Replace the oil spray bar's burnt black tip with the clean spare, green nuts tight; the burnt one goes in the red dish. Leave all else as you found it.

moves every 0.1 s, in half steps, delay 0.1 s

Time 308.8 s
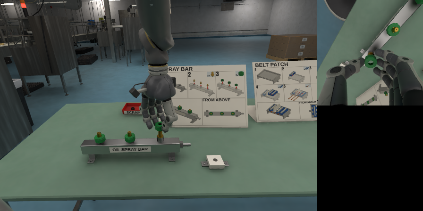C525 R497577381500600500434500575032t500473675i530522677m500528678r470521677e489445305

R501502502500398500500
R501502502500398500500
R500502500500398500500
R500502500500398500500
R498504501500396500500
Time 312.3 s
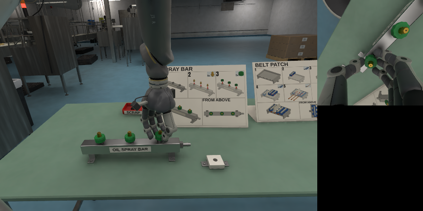C525 R497587381500600500448500586031t500474675i530518677m500528678r470518677e492450310

R501504502500608500500
R502504504500606500500
R502504504500606500500
R502504504500608500500
R502504504500608500500
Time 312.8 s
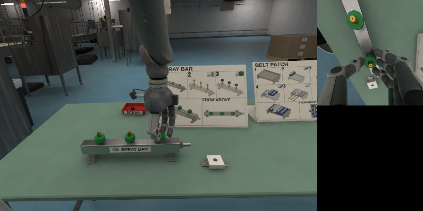C525 R497587381499600500546500589031t500473675i530518677m500527678r470518677e483448313

R504504503499608498500
R504504503499608498500
R504504503500608500500
R503504501502608499500
R504504500500608500500
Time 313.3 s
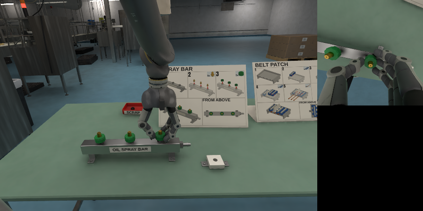C525 R497587382499600500600501506031t500473675i530518677m500527678r470518677e473448317

R504504500500608500500e471504513
R504504500499608498500t500510497m500489497
R504504500499608498500
R504504500500608500500
R504504498500608500500
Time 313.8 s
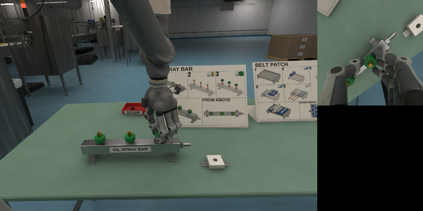C525 R497587382500600500557500418031t500473675i530518677m500527678r470518677e463448320

R504504498500608500500
R504504498499608498500
R504504498499608498500e461514516
R502504499500606500500t500508498m500490498
R502504499500590500500t500503499m500496499
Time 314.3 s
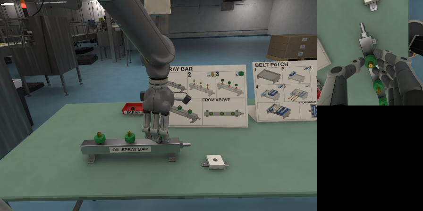C525 R497587382500600500459500409031t500474675i530518677m500528678r470518677e453451324

R501504497499570498500t500499500m500499500
R501504497500558500500t500497500i500502500m500501500r500502500
R501504497500552500500t500496500i500504500m500502500r500504500e453528518
R502502499500534500500t500496500i500505500m500504500r500505500e453528518
R497500504t500494501i500511501m500506500r500511501
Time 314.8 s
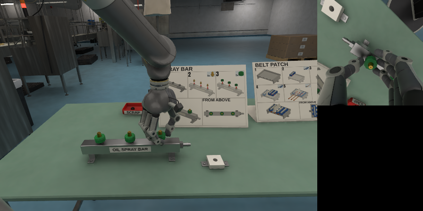C525 R498588381500600500415500448037t500470675i530520677m500530679r470520677e442456328

R501500502500502500500t500496500i500510501m500504499r500511501
R502500499i500508501m500500499
R500500500500496500500i500505501r500505501
R497500499500458500500t500499500
R499500498500416500500
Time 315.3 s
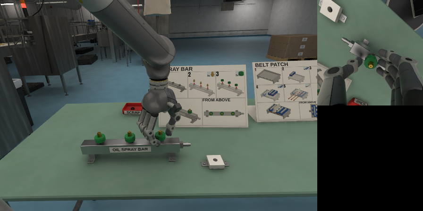C525 R497588382500600500416500445044t500466675i530531678m500533678r470532678e440457329

R502500499500398500500
R500500500500396500500
R499498503500396500500
R500500500500394500500
R500500500501394502500
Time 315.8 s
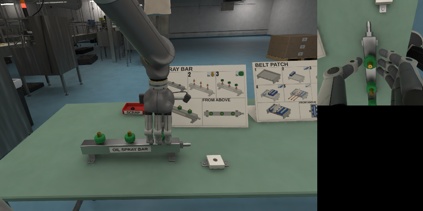C525 R497588382500600500500500400044t500466676i530532678m500533678r470532678e450452325

R500500500501396502500
R500500500500396500500
R500500500500396500500
R500500500501396502500
R502500499500396500500
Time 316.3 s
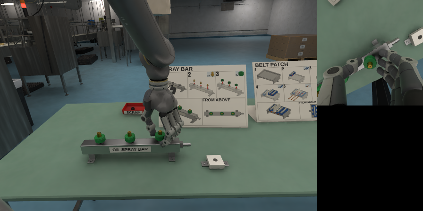C525 R497588382500600500585500448044t500466676i530532678m500533678r470532678e462449322

R502500499500394500500
R498500501498394501500
R500500500498396501500
R501500497501396502500e543500484
R499500498501396502500
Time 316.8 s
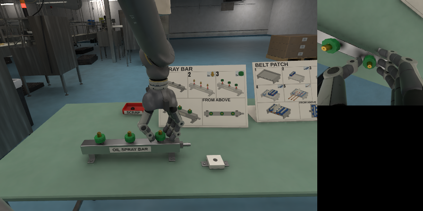C525 R497588382500600499588500547044t500466676i530532678m500533678r470532678e472448318

R500500500500396500500
R500502500500396500500
R500502500500394500500
R502500499500394500500
R500500500498396501500
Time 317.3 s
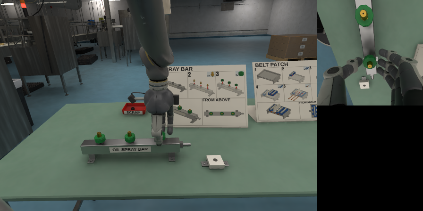C525 R497588382500600500506500600044t500466676i530532678m500533678r470532678e482449314

R500500500498396501500
R500500500500396500500
R499500498500396500500
R500502500500396500500
R501502502500394500500
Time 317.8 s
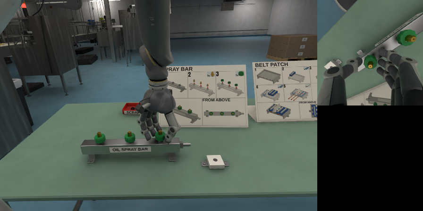C525 R497588382501600500418501557044t500466676i530532678m500533678r470532678e491450311

R500500500500396500500
R499500498500396500500
R500500500500396500500
R503500501500396500500
R502500499500394500500t500503500i500496500m500497500r500496500
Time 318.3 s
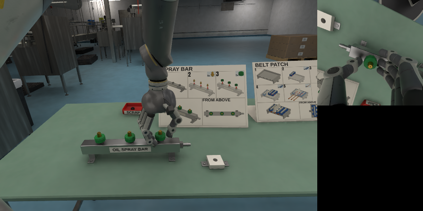C525 R497588382501600500409501459044t500466676i530532678m500533678r470532678e499454308

R500500500500396500500t500510500i500494500m500490500r500495500
R498502501498402501500t500506501r500495500e547528486
R498502501500436500500t500504500i500494500m500496500r500495500e544528485
R503500501500478500500t500499500i500495500m500502500r500495500
R500500500500496500500t500504498i500498499m500497499r500499499
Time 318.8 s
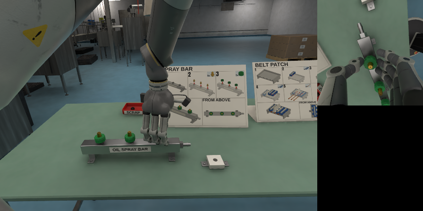C525 R497589382500600500465500406034t500471676i530525678m500528678r470526678e510459304

Rt500509497i500497498m500494498r500498498
R500500500500504500500t500514496i500496498m500491498r500496498
R502500499500536500500
R502500499500576500500t500511497m500491498
R502500499500598500500m500490498
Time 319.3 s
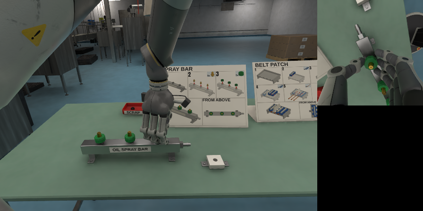C525 R497589382500600500448500414031t500474675i530520676m500529678r470521676e509459304

R499500498500602500500
R499500498500602500500i500499500m500488497r500499500
R499500498500604500500
R500500500502604499500
R500500500502606499500
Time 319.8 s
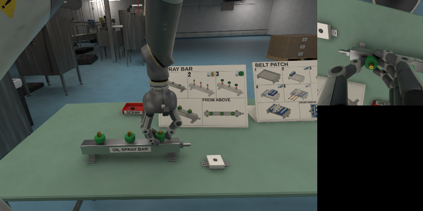C525 R498589381500600500400500497031t500475675i530519676m500529678r470520676e502455307

R498500501500606500500
R499500503500604500500
R499500503499604498500e473490512
R499500503499606498500
R501500502500606500500
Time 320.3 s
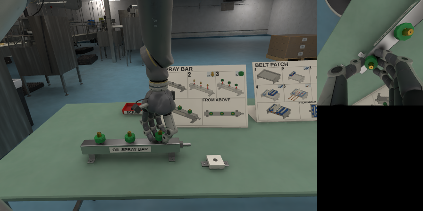C525 R497589381500600499445501584031t500475675i530519676m500529678r470520676e493451310

R501500502500606500500
R502500504500606500500
R502500504500606500500
R502500504499606498500
R504500503499606498500
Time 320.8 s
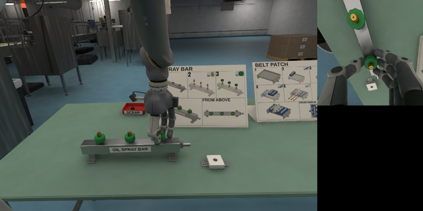C525 R496589381499600499544501590031t500474675i530519676m500529678r470520676e485449314

R504500503502606499500
R504500503502604499500
R504500503500604500500
R505500502499606498500
R504500500499606498500
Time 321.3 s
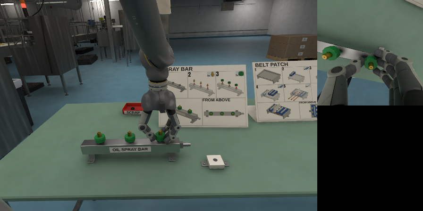C525 R496589382499600500600501509031t500474675i530519676m500528678r470520676e474448317

R504500500500604500500e472504511
R504500500500606500500
R504500500500606500500
R504500498500606500500
R504500498500606500500
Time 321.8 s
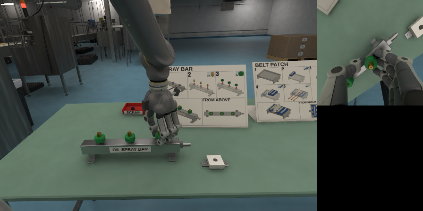C525 R497589382500600501559501420031t500474675i530519676m500529678r470520676e465449321

R504500498500606500500
R504500498499604498500
R502500499499604498500
R502500499500604500500m500490497e465514514
R502500499500592500500t500504499m500495499
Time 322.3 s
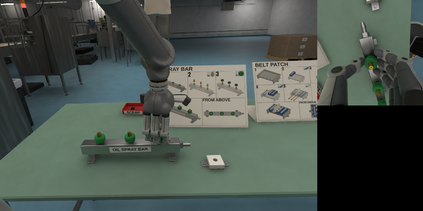C525 R497589382500600500462501408031t500474675i530519676m500529678r470520676e453452325

R502500499500572500500t500499500m500499500
R501500497500558500500t500498500i500502500m500501500r500502500
R501502497500552500500t500496500i500503500m500502500r500503500e452524517
R500500500500536500500t500496500i500505500m500503500r500505500e449528518
Rt500494500i500509501m500505499r500508501
